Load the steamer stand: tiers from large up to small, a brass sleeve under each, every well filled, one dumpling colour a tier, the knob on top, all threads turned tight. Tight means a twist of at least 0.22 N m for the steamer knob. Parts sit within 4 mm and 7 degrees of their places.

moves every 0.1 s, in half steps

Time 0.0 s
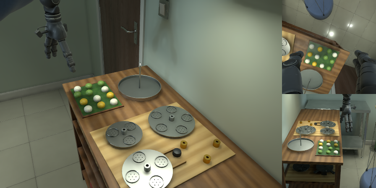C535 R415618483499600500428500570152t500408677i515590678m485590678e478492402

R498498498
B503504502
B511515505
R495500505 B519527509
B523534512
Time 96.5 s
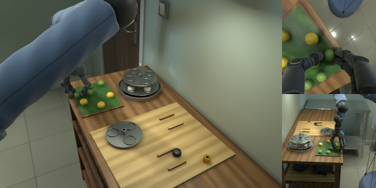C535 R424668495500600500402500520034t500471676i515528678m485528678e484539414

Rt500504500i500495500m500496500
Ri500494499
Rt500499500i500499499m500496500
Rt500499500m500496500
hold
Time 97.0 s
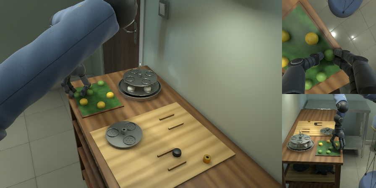C535 R424668495500600500402500520029t500472677i515525678m485523678e484539414

Rt500502499i500499500m500501500
Rt500505499i500497500m500499500
hold
Rm500498499
R496496501i500497499m500497499
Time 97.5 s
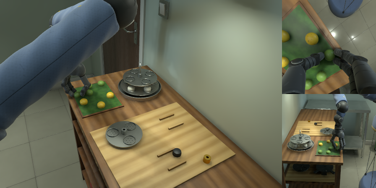C535 R424668495500600500402500520027t500474676i515524678m485523678e484539414

R498482500t500504499i500496499
R506464501
R530448507500502500500t500505499i500495499m500496499
R555444513500506500500
R577452519500506500500e517480469
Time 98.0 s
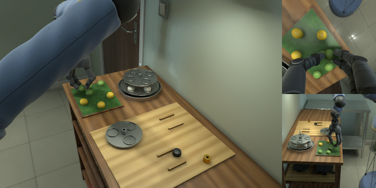C535 R433657497499600500403499523026t500475676i515523678m485522678e486534409

R591464520500506502500t500505498i500495498m500496499e519486470
R596470524t500506498
R598472523500506500500i500495498
R597474521500506500500i500494499m500496499
R598474523502506500500e510498486
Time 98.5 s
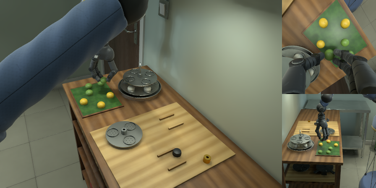C535 R461650504497600500404497528024t500475676i515522678m485521678e491532402

R598474523502506500500t500506498m500496499
R596474524502506500500t500507498i500494498m500496499
R593476522
R587482519500504500500m500496499
R566498515
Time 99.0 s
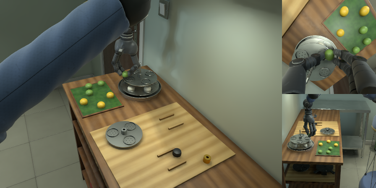C535 R487645510496600501405496532023t500476676i515522678m485521677e492532401

R541512511500504498500e497516515
R518520507e498516513
R502520502502500498500e503516508
hold
R498500498
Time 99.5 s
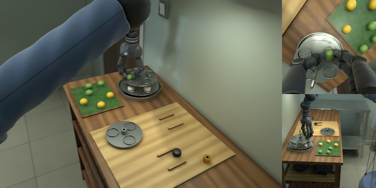C535 R491649511497600501406496533023t500476676i515522678m485521677e493535402

hold
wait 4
R496498499t500503499i500497499m500498499
R496500499500498500500t500499500i500499500m500500501
R498500500t500498500i500502500m500502500
R498496500500502500500t500497500i500503500m500503500
